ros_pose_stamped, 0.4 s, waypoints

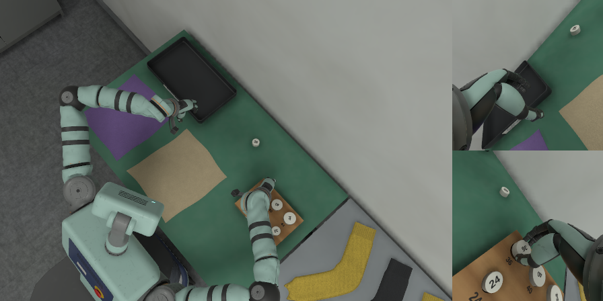R 633 -151 55, 0 0 -100, 98 20 0, 28, tips 13 20 104, 18 60 105, 3 60 105. L 603 240 100, 0 0 -100, -100 0 0, 50, tips 13 -8 105, 18 -70 105, 3 -71 105. Base. Camera 284 -317 1555, 22 23 -95, 75 -66 1
right_pose: {position: {x: 0.6329, y: -0.1508, z: 0.0554}, orientation: {x: 0.632, y: 0.775, z: -0.001, w: 0.001}}
right_gripper: {position: 0.0279}
right_thumb: {thumb_x: 0.0127, thumb_y: 0.0198, thumb_z: 0.1041}
right_index: {index_x: 0.0177, index_y: 0.0604, index_z: 0.1053}
right_middle: {middle_x: 0.0030, middle_y: 0.0603, middle_z: 0.1046}
left_pose: {position: {x: 0.6027, y: 0.2396, z: 0.1004}, orientation: {x: 0.706, y: -0.708, z: -0.001, w: 0.001}}
left_gripper: {position: 0.0502}
left_thumb: {thumb_x: 0.0126, thumb_y: -0.0075, thumb_z: 0.1047}
left_index: {index_x: 0.0182, index_y: -0.0700, index_z: 0.1052}
left_middle: {middle_x: 0.0031, middle_y: -0.0707, middle_z: 0.1055}
base: {forward: 0.0000, left: 0.0000, turn_left: 0.000}

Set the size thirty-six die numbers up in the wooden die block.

right_pose: {position: {x: 0.6328, y: -0.1508, z: 0.0485}, orientation: {x: 0.632, y: 0.775, z: -0.001, w: 0.001}}
right_gripper: {position: 0.0133}
right_thumb: {thumb_x: 0.0147, thumb_y: 0.0408, thumb_z: 0.0981}
right_index: {index_x: 0.0170, index_y: 0.0458, index_z: 0.1013}
right_middle: {middle_x: 0.0031, middle_y: 0.0544, middle_z: 0.1031}
left_pose: {position: {x: 0.6034, y: 0.2398, z: 0.1004}, orientation: {x: 0.702, y: -0.712, z: 0.000, w: 0.001}}
left_gripper: {position: 0.0508}
left_thumb: {thumb_x: 0.0127, thumb_y: -0.0077, thumb_z: 0.1047}
left_index: {index_x: 0.0181, index_y: -0.0694, index_z: 0.1052}
left_middle: {middle_x: 0.0031, middle_y: -0.0709, middle_z: 0.1055}
base: {forward: -0.0001, left: 0.0008, turn_left: 0.000}
